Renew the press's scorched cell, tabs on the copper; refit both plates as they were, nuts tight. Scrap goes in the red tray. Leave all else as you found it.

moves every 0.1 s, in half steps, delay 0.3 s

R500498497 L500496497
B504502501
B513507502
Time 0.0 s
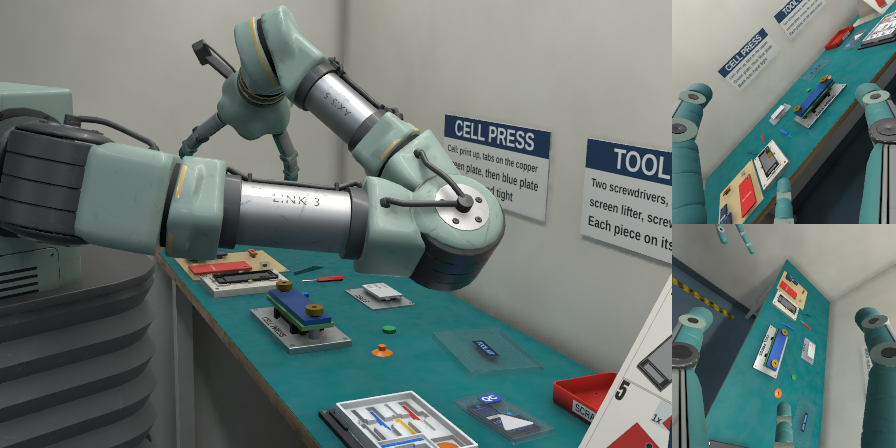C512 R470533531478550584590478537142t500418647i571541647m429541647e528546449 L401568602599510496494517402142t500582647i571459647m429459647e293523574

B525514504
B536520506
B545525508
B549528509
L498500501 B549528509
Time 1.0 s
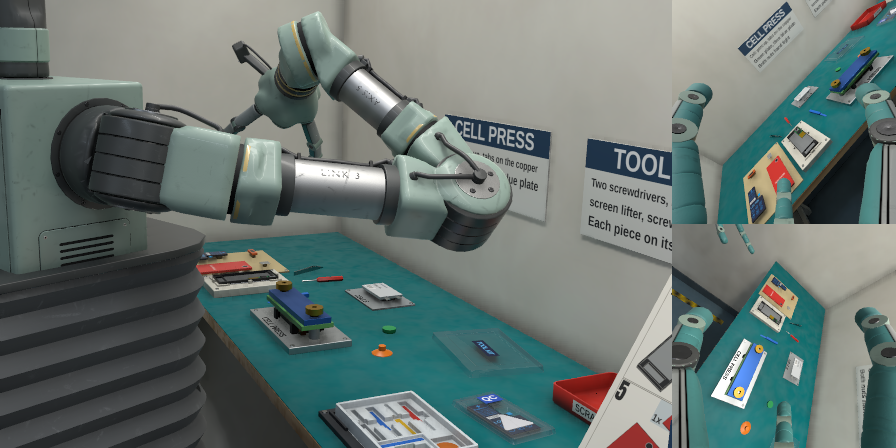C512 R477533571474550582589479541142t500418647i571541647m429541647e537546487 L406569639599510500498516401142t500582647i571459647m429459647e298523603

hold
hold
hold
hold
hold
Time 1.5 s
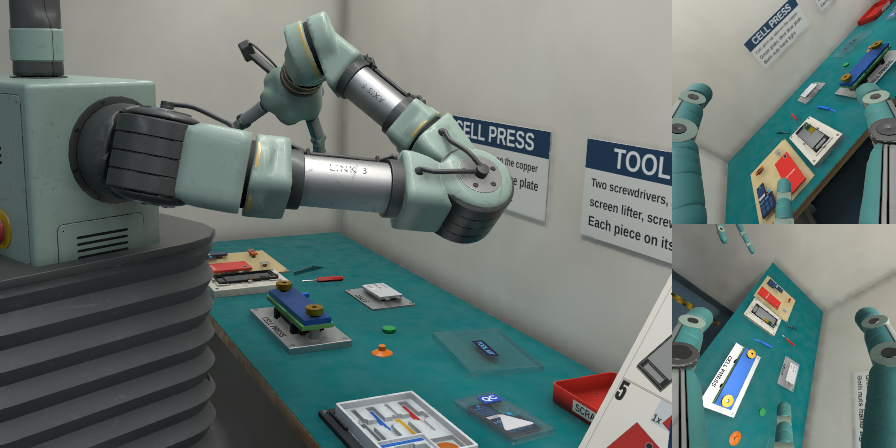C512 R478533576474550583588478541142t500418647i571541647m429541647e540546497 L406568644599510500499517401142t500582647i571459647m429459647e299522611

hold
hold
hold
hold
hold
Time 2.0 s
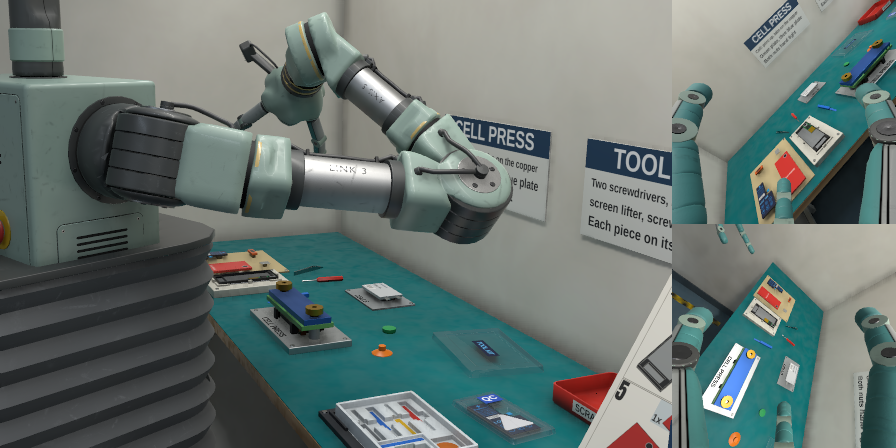C512 R478533577474550582589479541142t500418647i571541647m429541647e540546497 L406569645599510500499517401142t500582647i571459647m429459647e299523611

hold
R508512491495502497500t500507500i494496500m506496500 L508500494504506499500t500492500i493504500m507504500
R517528483488502492500t500512500i490494500m510494500 L514502488509512498500t500488500i489506500m511506500
R530550474480504486500t500511500i490494500m510494500 L524506479516524497500t500489500i490506500m510506500
R541570468473506481500t500509499i491495499m509495499 L533512474522532495500t500491500i491505500m509505500
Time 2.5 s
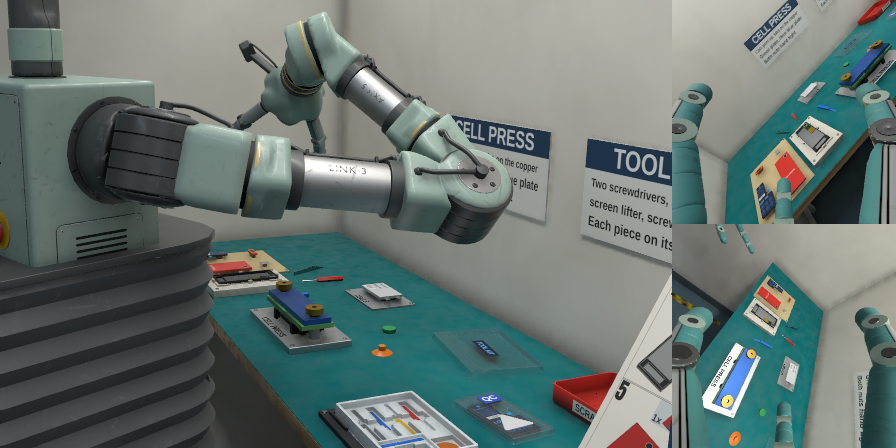C512 R478533577474550582589479541142t500418647i571541647m429541647e540546497 L406568645599510500499517401142t500582647i571459647m429459647e299523611

R550584463468508475500t500506500i491495500m509495500 L541518468526538496500t500494500i490506500m510506500
R554594459464508473500t500505500i490495500m510495500 L544524468529540497500t500495500i490506500m510506500
R556598455463508471500t500506500i490494500m510494500 L545524467528542499500t500495500i491506500m509505500
R558598454461510473500t500507500i490494500m510494500 L548526467530542501500t500493500i490506500m510506500
R558600454461510470500t500508500i490494500m510494500 L550524466531542502500t500492500i490506500m510506500
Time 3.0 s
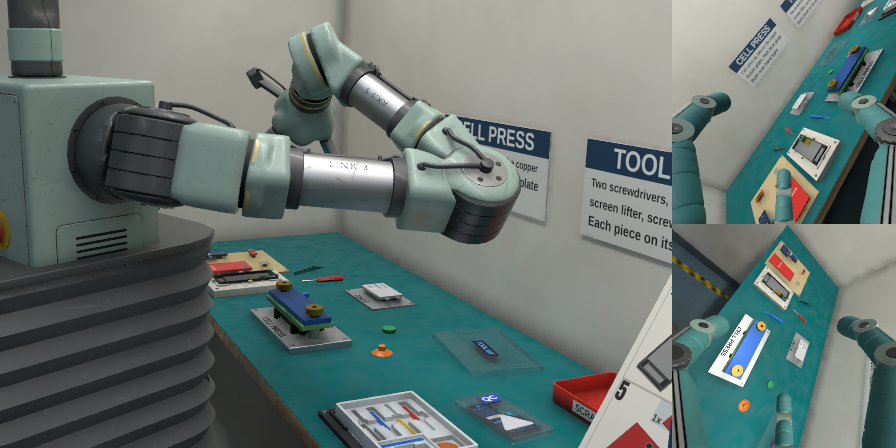C512 R485546572484565574587475542112t500434647i555532647m445532647e541544491 L412571640598509483481529406112t500566647i554469647m446469647e302529616

R557600456461510470500t500508500i490494500m510494500 L551524467531542502500t500492500i490505500m510506500
R557600456461510470500t500508500i490494500m510494500 L551522470531542505500t500492500i490506500m510506500
R556598458463510471500t500508500i490494500m510494500 L552522472532542507500t500491500i489506500m510506500
R554596459464508473500t500509500i489494500m511494500e500506500 L555520475533540508500t500491500i489506500m511506500
R550588460467508473500t500511500i489494500m511494500e498508510 L556518473533540508500t500489500i489506500m511506500
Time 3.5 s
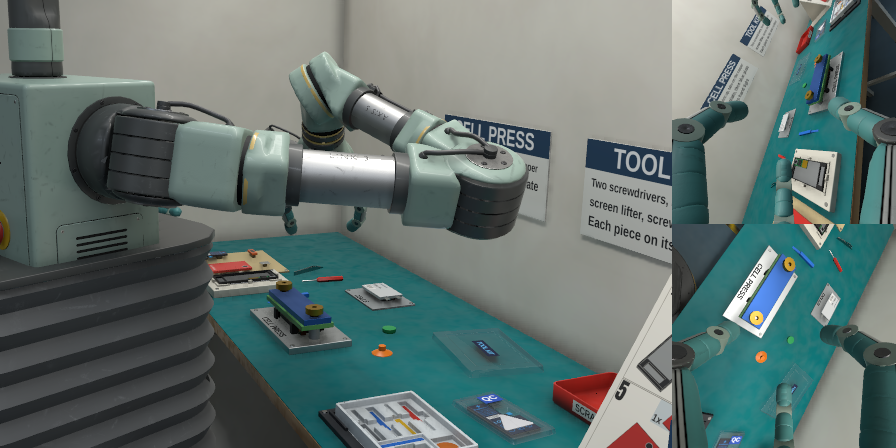C512 R498567563503584554584469544082t500445647i540523647m460523647e542541483 L421576633589515457456547424083t500555647i540477647m460477647e311542623

R541572468473506478500t500512500i495497500m505497500 L557514475533538511500t500488500i495503500m505503500
R529552475480506483500t500512500i495497500m505497500 L557512475534538513500t500488500i495503500m505503500
R518530484t500512500 L559512476536536514500t500487500
R508514491493502495500t500504499i493496498m507496498 L560510478536536514500t500491497i487508495m513508495
Rt500514495i480488491m520488491 L560510478537534516500t500497500i499501500m501501500
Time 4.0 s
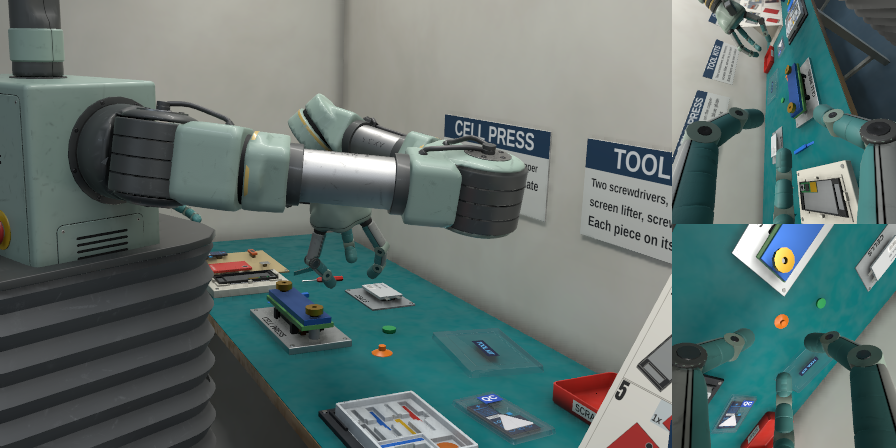C512 R508586555521592533581464547052t500461647i527516647m473516647e542542483 L432581628573531439435558451052t500539647i527485647m473484647e325552632

Rt500504499i496498499m504498499 L561510479537532516500t500498500
Rt500512497i489494495m511494495 L561510479538532517500i505497502m495497502
Rt500497502i511506504m489506504 L560512478540530519500
Rt500496502 L560512478540528519500
L560514478541526520500
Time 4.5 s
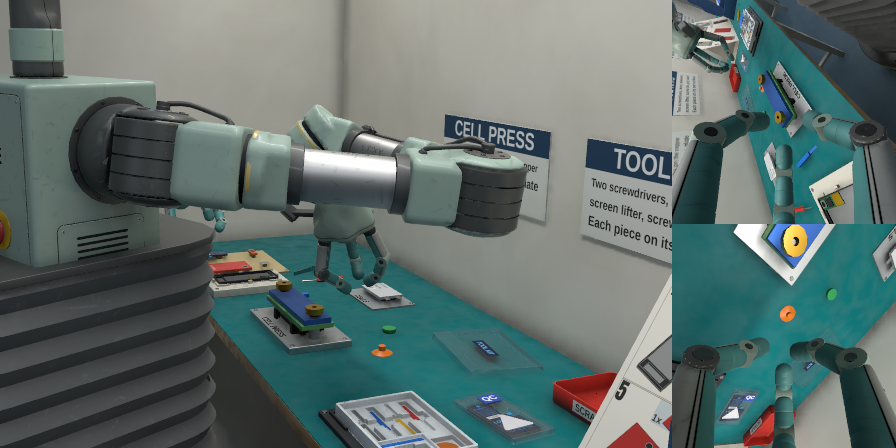C512 R510589554524592529580464548023t500475644i515508643m485508643e542542484 L444585624553554434420558484038t500529647i523487646m477487646e343553640

L559514476539524522500
L559516476542524522500
L557518475542522522500
L556520473544522521500e621450497
L556520470544520521500
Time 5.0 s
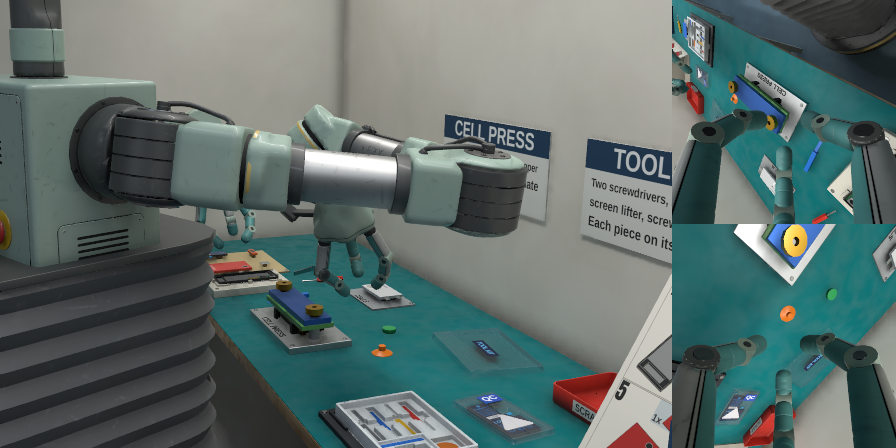C512 R510589554524592529580464548039t500472646i524513646m476513646e542542484 L455589620531577444413547515040t500528647i524486647m476486647e364547645

L556520470545518519500
L555518469545518519500
L555516469547516518500
L554514467546516514500
L551512467543512511500
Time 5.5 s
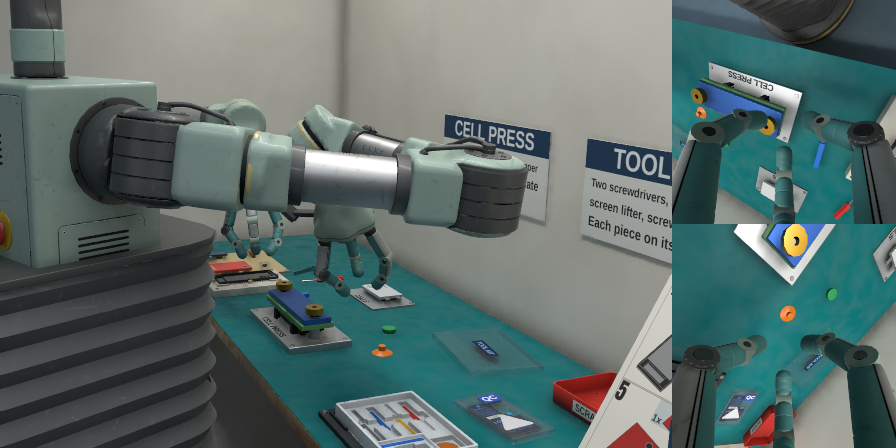C512 R510589554524592529580464548039t500472646i524513646m476513646e542542484 L467594615512593467411525539040t500528647i524486647m476486647e387538644

L541508471536510509500
L530502477528508505500
L517500486
L508498494508502501500
hold
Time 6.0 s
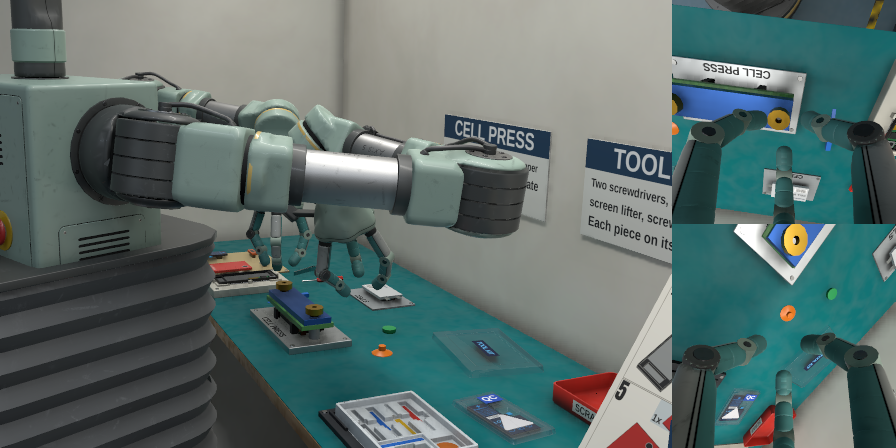C512 R510589554524592529580464548039t500472646i524513646m476513646e542542484 L477597610501600495414503551040t500528647i524486647m476486647e408530637

hold
R497496500
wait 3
R494494500 L495496497
hold
hold
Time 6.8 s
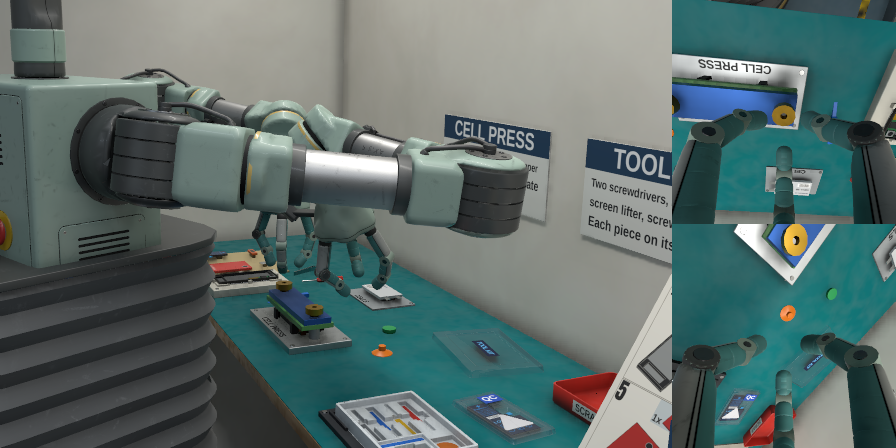C512 R510589554524592529580464548039t500472646i524513646m476513646e542542484 L479597609500600500415500553040t500528647i524486647m476486647e413528635

hold
hold
R497496500510542512500 L497498500500546500500
R497496500522582526500 L497498500500592500500
R497498500531616537500e495534504 L497498500500628500500
R497498500535628541500e496526501 L497496500500642500500
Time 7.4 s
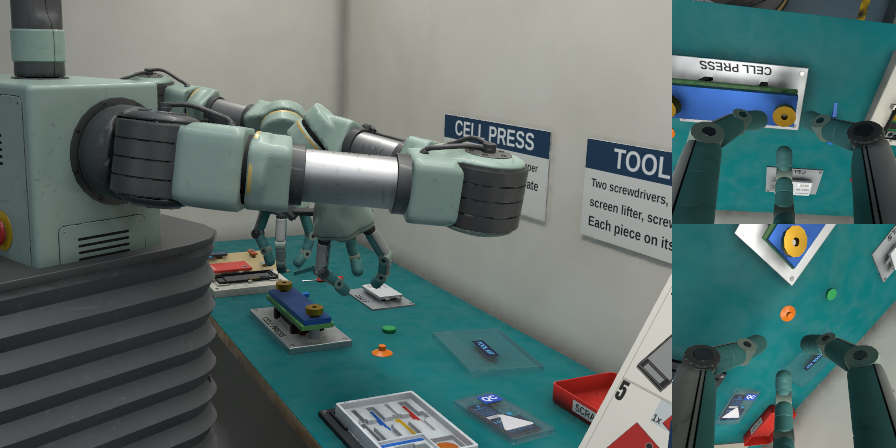C512 R510588554524592529581464547039t500472646i524513646m476513646e542542485 L478597609500600500415500553040t500528647i524486647m476486647e413528635

R497498500535632541500e500510500 L497498500500646500500
R497498500535634541500e500506503 L497496500500648500500
R497496500535634541500e500506503 L497498500500648500500
R497496500536634543500e498504501 L497498500500650500500
R497496500536634543500e498504501 L497496500500650500500
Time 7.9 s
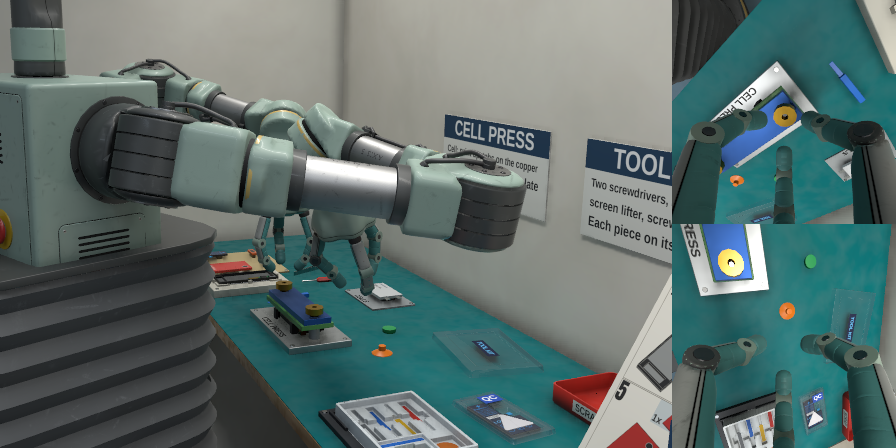C512 R510588554524592529594486468039t500472646i524513646m476513646e541546485 L478597609500600500487500599040t500528647i524486647m476486647e414524634

R499498498536634543500e500500497 L497498500500648500500
R499498498535634541500e502500499 L497496500499648498500
R499498498535634541500e502500499 L497498500500648500500
R497496500535634541500e501502502 L497498500500650500500
R496496501536634543500e498508504 L497498500500650500500
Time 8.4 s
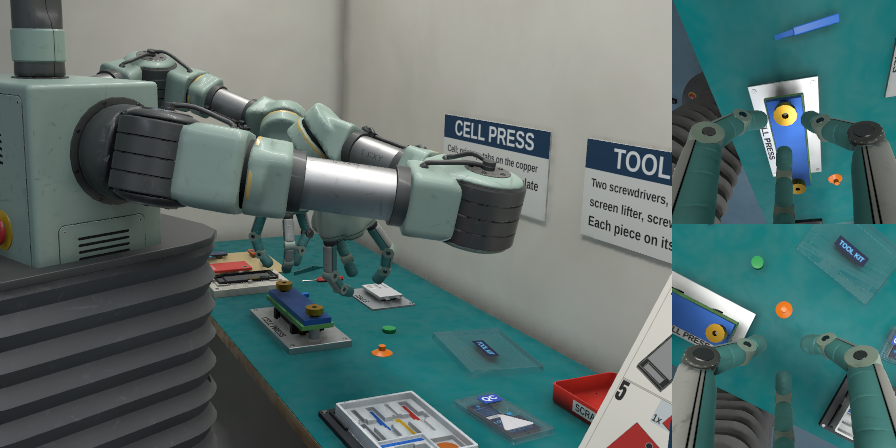C512 R510588554524592530528523407039t500472646i524513646m476513646e541547485 L478597609500600500579500562040t500528647i524486647m476486647e415519633

R496498501536634543500e498508504 L499496498500648500500
R496498498536634543500e498506501 L496498498500648500500
R496498498535634544500e498500501 L496498498500648500500
R497498500535634544500e500500500 L497498500500650500500
R497498500536634543500e500498500 L497496500500650500500
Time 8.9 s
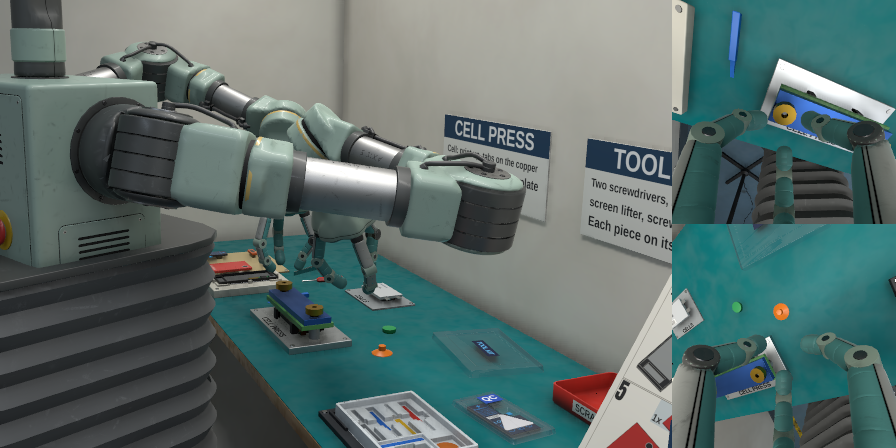C512 R510588554525592530437538433039t500472646i524513646m476513646e541547485 L478597609500600500593500464040t500528647i524486647m476486647e415515632

R497498500535634541500e500504503 L497496500500648500500
R497496500535634541500e500504503 L497496500500648500500
R497496500536634543500e498506501 L497498500500648500500
R497496500536634543500 L497498500500650500500
R497498500534626540500 L497498500498650501500
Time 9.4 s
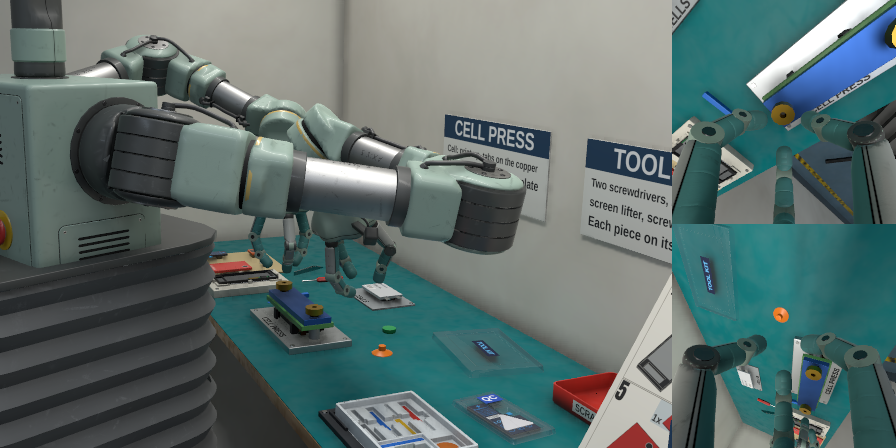C512 R510588554525592530404519521039t500472646i524513646m476513646e541547485 L478597609500600500517500401040t500528647i524486647m476486647e416513631

R497498500525592529500 L497498500500650500500
R497498500514552517500 L497500500500640500500
L497510500500602500500
L497522500500558500500
L497536500
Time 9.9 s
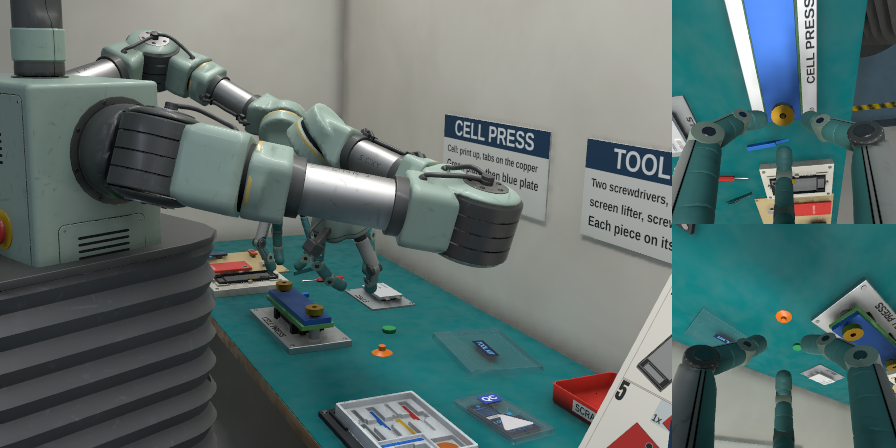C512 R510588554525592530450486586039t500472646i524513646m476513646e540551486 L478597609500600500424500435040t500528647i524486647m476486647e416511630

L498542501
L498542501
L498534501
L497522500
hold
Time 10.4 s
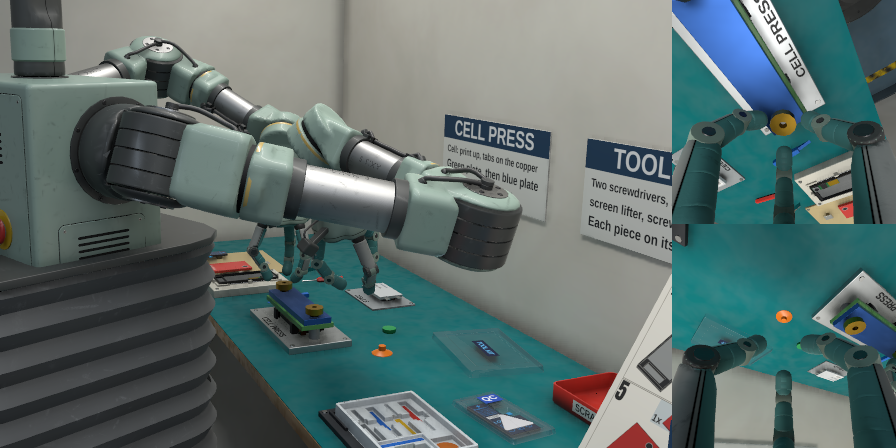C512 R510588554524592530455483588039t500472646i524513646m476513646e540552486 L478603609500600500406500465040t500528647i524486647m476486647e417513630

hold
Lt500496500i496502500m504502500
Lt500488500i489506500m511506500
Lt500491500i492504500m508504500
Lt500495498i493504497m507504497
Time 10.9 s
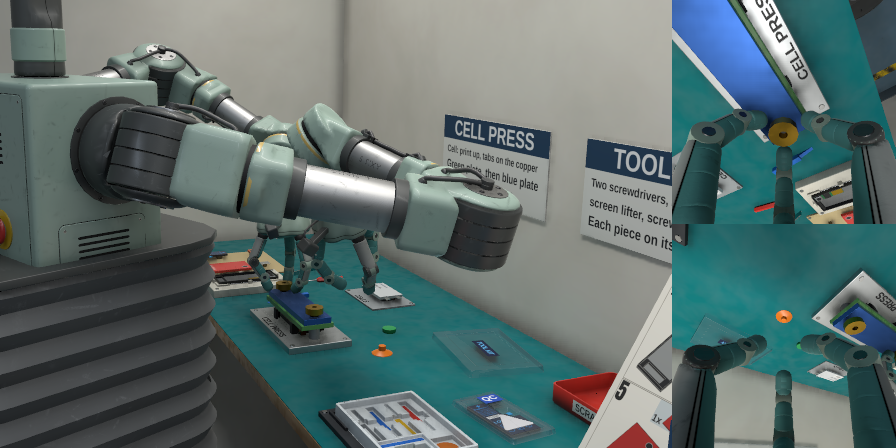C512 R510588554524592530455484588039t500472646i524513646m476513646e540552486 L478607609500600500406500465039t500528647i524486647m476486647e418517630

Lt500491495i487508492m513507493
Lt500484492i479512487m520512488
Lt500484492i479512487m520512488
hold
Lm519510489
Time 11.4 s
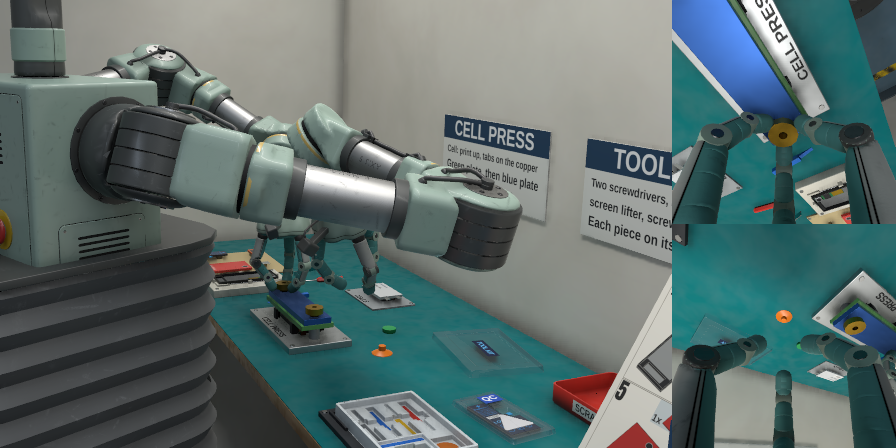C512 R510588554524592530455484588039t500472646i524513646m476513646e540552486 L478607609500600500406500465024t500520646i518490646m483490646e418517630

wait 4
L499494498
hold
hold
L497492500500456500500
L497492500500412500500
L497492500500376500500
L497494500500362500500
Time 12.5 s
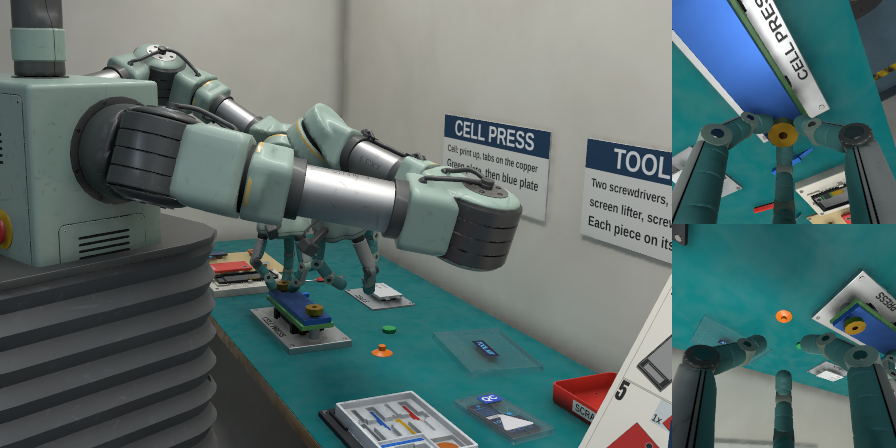C512 R510588554524592530455484588039t500472646i524513646m476513646e540552486 L478607609500600500407500464023t500519646i517490646m483491646e418517630

L497494500502356499500
L497492500502356499500
L498492501502356499500
L498494501499356498500
L498494501499354498500
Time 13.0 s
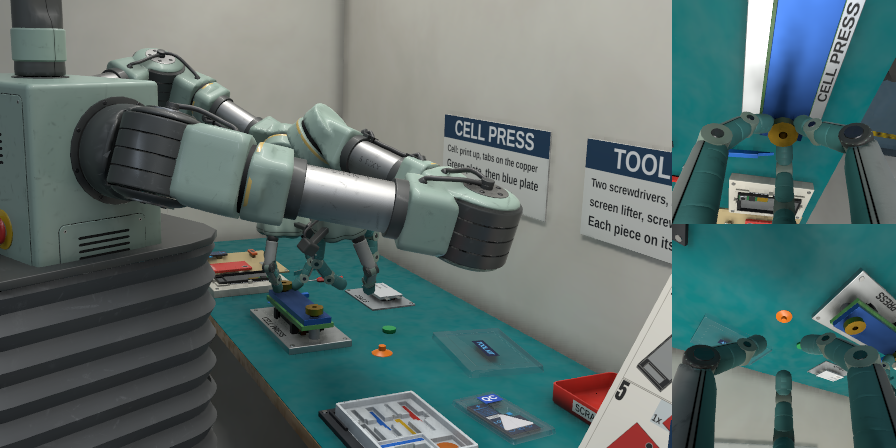C512 R510588554524592530455484588039t500472646i524513646m476513646e540552486 L478607609500600500465500406023t500519646i518490646m484491646e418518631

L498492501499354498500
L498492501500354500500
L498494501500356500500
L496494501500356500500
L496492501502356499500
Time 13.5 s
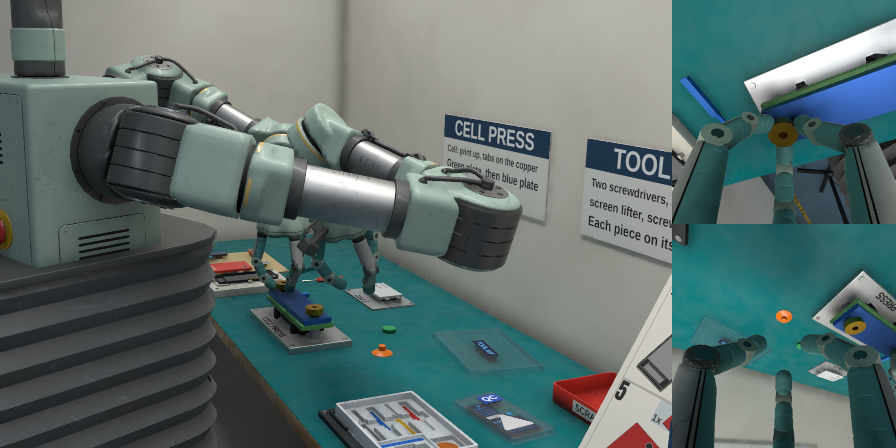C512 R510588554524592530455484588039t500472646i524513646m476513646e540552486 L478607609500600500560500420023t500519646i517490646m484491646e417522632

L496492501500354500500
L496492501500354500500
L496494501500354500500
L496494501500356500500i480513488m520509489
L496492501500356500500
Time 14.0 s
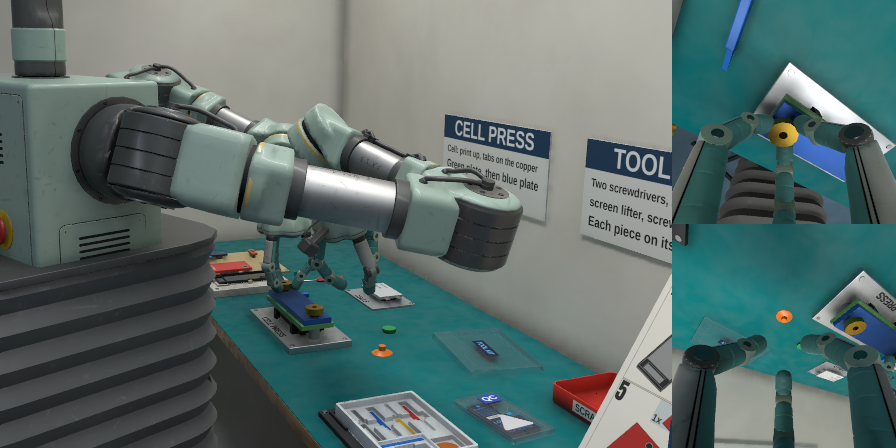C512 R510588554524592530455484588039t500472646i524513646m476513646e540552486 L479607609500600500600500508023t500519646i517490646m483491646e416525633

L496492501500356500500
L494494500500354500500
L494492500500354500500
L494494500500354500500
L496494498500364500500t500489495i484508492m514509492
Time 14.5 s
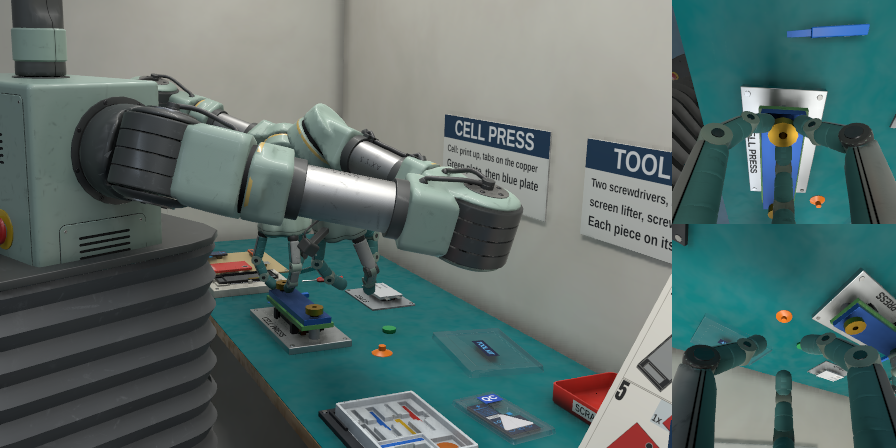C512 R510588554524592530455484588039t500472646i524513646m476513646e540552486 L479607609500600500547500588023t500519646i518491646m484490646e415530634

L496492498500406500500t500496499i494503498m505503498
L496492498500462500500t500501500i500499500m499500500
L496492498500532500500t500502500i502499500m498499500
L496494498500590500500t500503499i502498499m497499499
L496496498500626500500t500503499i503498499m498498499
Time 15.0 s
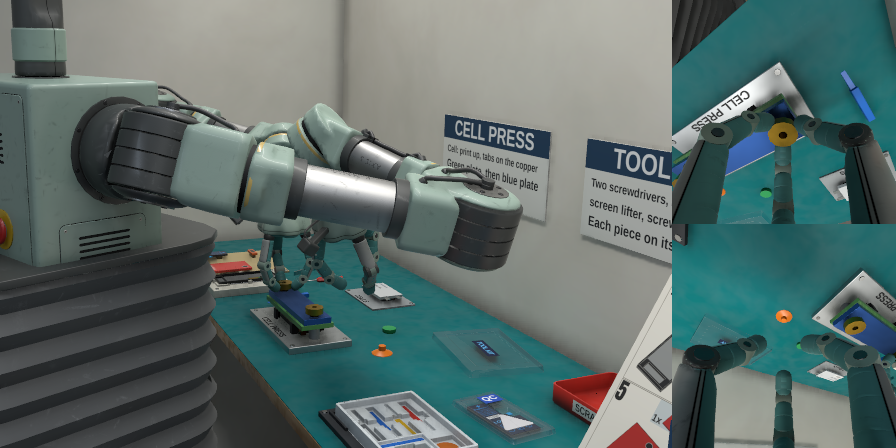C512 R510588554524592530455484588039t500472646i524513646m476513646e540552486 L479607609500600500462500593025t500520646i519491647m484489647e414536635

L496498498500642500500t500502500m498498500
L497500500500646500500i502499500m499499500
L497498500500648500500t500501500i501499500m498499500
L497498500500648500500t500502500m498500500
L497496500500648500500t500502501i501498501
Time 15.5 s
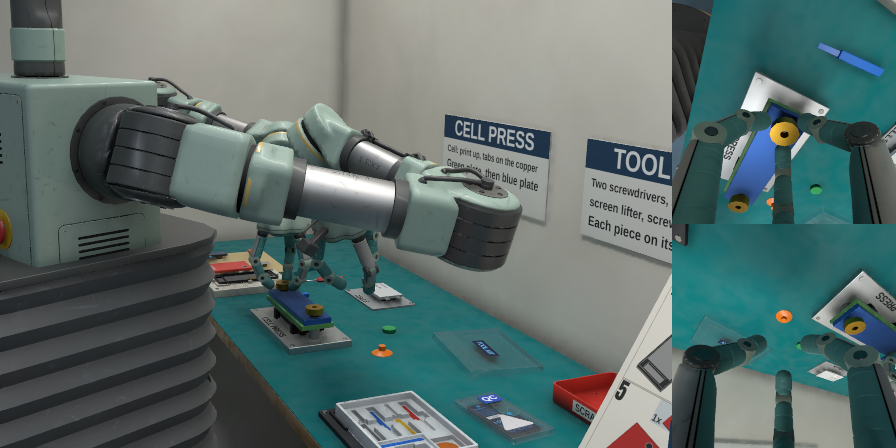C512 R510588554525592530455484588039t500472646i524513646m476513646e540552486 L478606609500600500527500596033t500524646i522489646m480487646e414532635

L497498500500648500500
L497498500502648499500
L497498500500650500500
L499496498500650500500m499500500
L497496500500650500500
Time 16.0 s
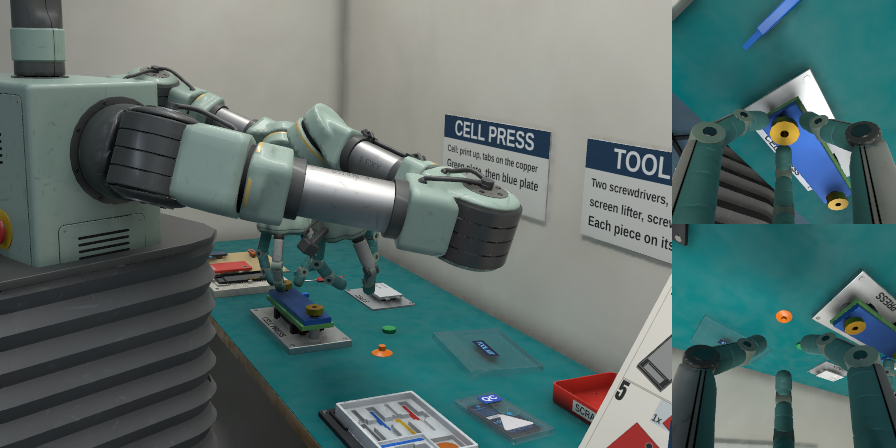C512 R510588554524592530455484588039t500472646i524513646m476513646e540552486 L478606609500600500596500526036t500526647i523487647m478487646e415526634

L497498500500648500500
L497498500500648500500
L497498500500648500500
L497498500500648500500
L497496500500650500500
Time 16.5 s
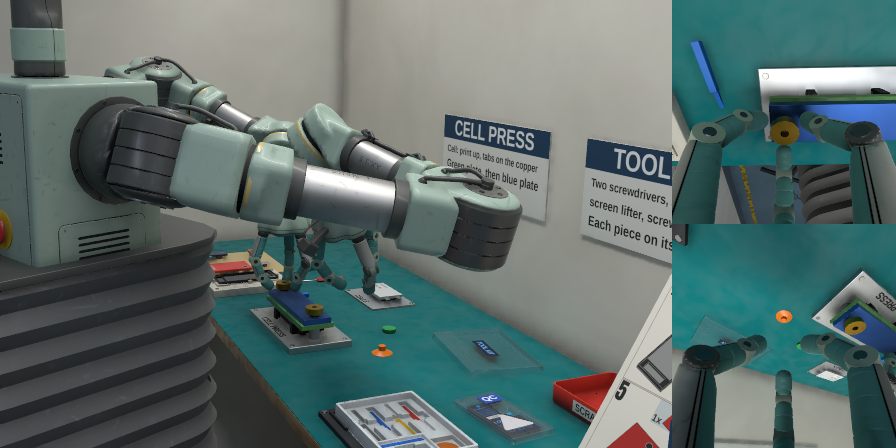C512 R510588554524592530455484588039t500472646i524513646m476513646e540552486 L478606609500600500572500430037t500526647i523487647m477487646e416522632

L497496500500650500500
L499496498499650498500t500495500i496502500m503502500
L497498500500648500500t500489500i490505500m510505500
L497498500500640500500t500495498i494504497m505503498
L497498500500602500500t500491495i487507493m512507494
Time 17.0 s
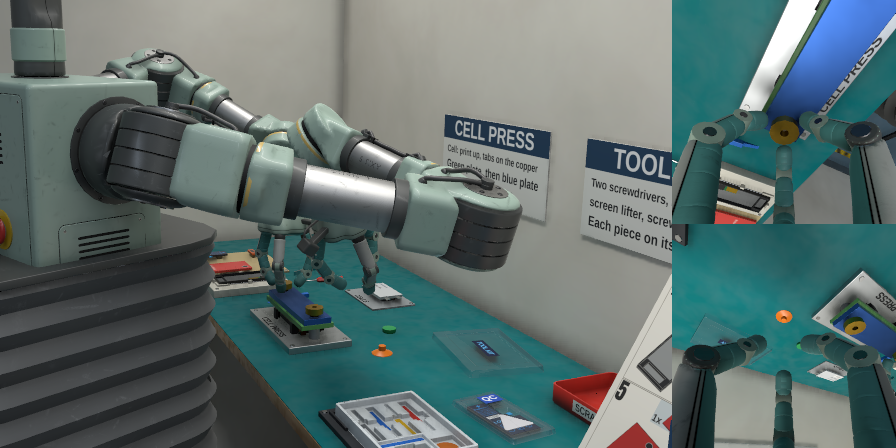C512 R510588554524592530455484588039t500472646i524513646m476513646e540552486 L478606609500600500477500403037t500526647i523487647m477487646e418519631

L497498500500558500500t500486492i482511489m518510489
Lt500488494i485510491m516508491
Lt500491496i489508494m512505494
hold
Li489509494
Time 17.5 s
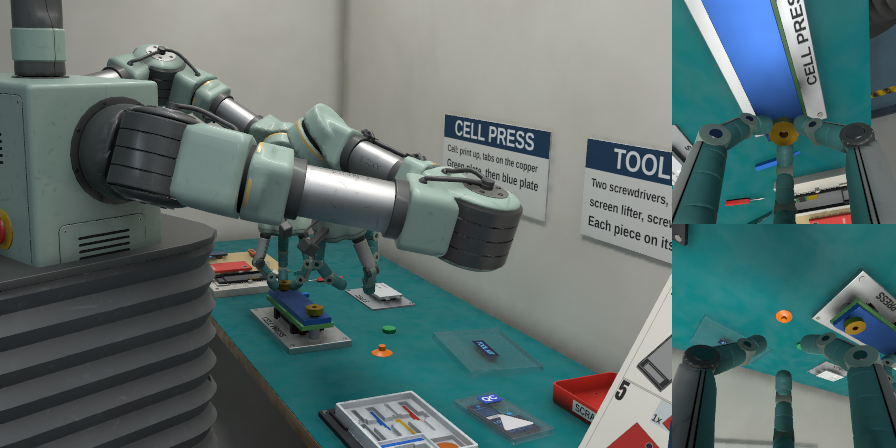C512 R510588554524592530455484588039t500472646i524513646m476513646e540552486 L478606609500600500417500444023t500519645i517489645m482491645e418517630

L497494500500476500500t500493497i491508495m510503496
L497494500500432500500t500494498i492507496
L497494500500390500500i493506496m508502497
L497496500500364500500t500495498m506503497
L499496498502354499500i492504497
L499496498502350499500m505503498
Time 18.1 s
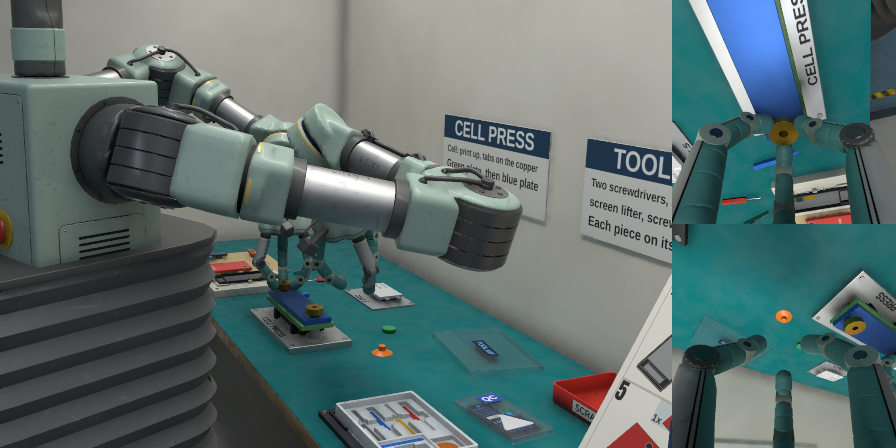C512 R510588554524592530455484588039t500472646i524513646m476513646e540552486 L478606609500600500423500436024t500520645i518491646m483490645e418517630

L499496498502350499500t500495498i493503497
L497496500499350498500t500494497i492504496m506503497
L497496500499350498500t500493497i491505495m508504496
L497496500500348500500t500496498i494504497m505503498
L498496501500348500500t500495498i493504497m506503497
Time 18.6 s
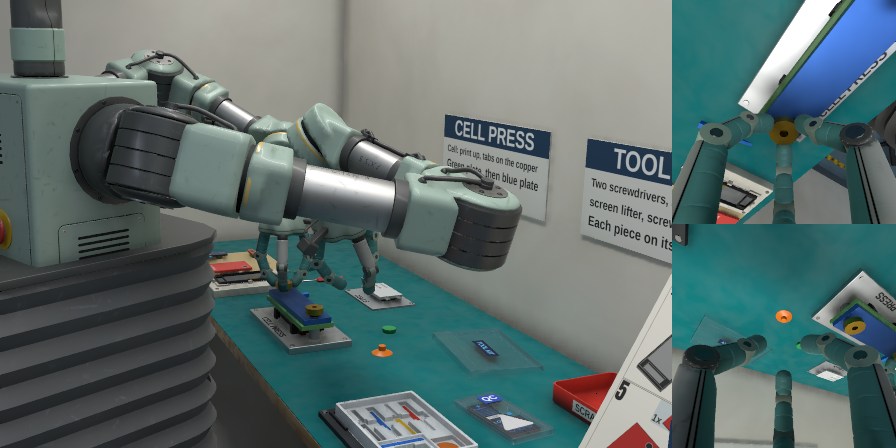C512 R510588554525592530455484588039t500472646i524513646m476513646e540552486 L478606609500600500511500401025t500520646i518490646m483490645e417519631

L498496501500348500500t500496498i494503497m505502498
L498496501500350500500t500495498i493504497m506503497
L498496501500350500500t500494497i491505496m507504496
L497496500500350500500t500493497i490506495m509505495
L496496501500348500500m509505496
